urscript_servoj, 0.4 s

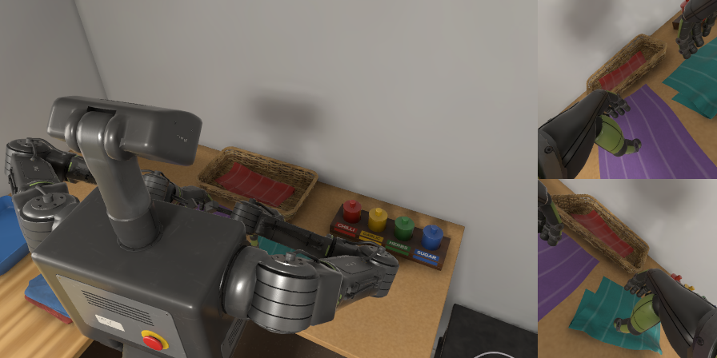R joints 50 24 -79 123 16 -101 87, 393 -26 84, 3 4 -100, 100 -7 2, 57, tips 14 11 125, 21 83 126, 4 83 126, -13 84 121, -28 86 110. L joints 76 58 -106 130 27 -60 81, 401 167 83, 0 -5 -100, -98 20 -1, 57, tips 15 -11 124, 21 -83 125, 4 -83 126, -13 -84 121, -28 -86 109. Torso joints 455. Base. Camera -302 -354 971, 69 29 -66, 35 -93 -5
servoj([0.8653, 0.4220, -1.3825, 2.1424, 0.2713, -1.7592, 1.5230]) # right
rq_move(102) # right
set_thumb([0.014, 0.011, 0.125]) # right
set_index([0.021, 0.083, 0.126]) # right
set_middle([0.004, 0.083, 0.126]) # right
set_ring([-0.013, 0.084, 0.121]) # right
set_little([-0.028, 0.086, 0.110]) # right
servoj([1.3280, 1.0186, -1.8514, 2.2740, 0.4735, -1.0456, 1.4167]) # left
rq_move(102) # left
set_thumb([0.015, -0.011, 0.124]) # left
set_index([0.021, -0.083, 0.125]) # left
set_middle([0.004, -0.083, 0.126]) # left
set_ring([-0.013, -0.084, 0.121]) # left
set_little([-0.028, -0.086, 0.109]) # left
set_torso([0.455])
set_base([0.000, 0.000, 0.0000])

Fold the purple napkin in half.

servoj([0.8933, 0.2020, -1.4040, 1.9433, 0.2539, -1.7777, 1.5350]) # right
rq_move(89) # right
set_thumb([0.015, 0.007, 0.125]) # right
set_index([0.021, 0.086, 0.126]) # right
set_middle([0.004, 0.086, 0.126]) # right
set_ring([-0.013, 0.086, 0.121]) # right
set_little([-0.027, 0.089, 0.110]) # right
servoj([1.3834, 1.1901, -1.8848, 2.1718, 0.5870, -0.8249, 1.2125]) # left
rq_move(89) # left
set_thumb([0.015, -0.008, 0.124]) # left
set_index([0.021, -0.085, 0.125]) # left
set_middle([0.004, -0.085, 0.126]) # left
set_ring([-0.013, -0.086, 0.121]) # left
set_little([-0.028, -0.088, 0.109]) # left
